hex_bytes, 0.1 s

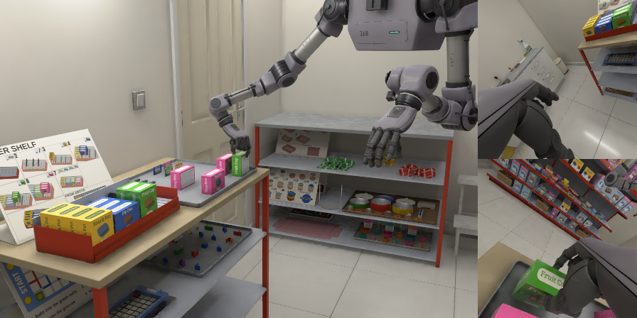R -1 462 1910, 0 100 0, 84 0 -55, 25, tips 15 18 124, 23 74 126, 5 43 74, -11 40 66, -27 37 59. L 374 289 1136, 0 100 0, 83 0 56, 96, tips 15 12 123, 26 -105 124, 5 -106 125, -16 -106 122, -40 -102 103. Base. Camera 558, 0 25 97, 100 1 0

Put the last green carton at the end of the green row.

7FE7FB7B3800800800E9380C8357F37FF7CD7F3800800800800800800800800800800800800800800800000800800800800800800800800800800800800800800800800800800
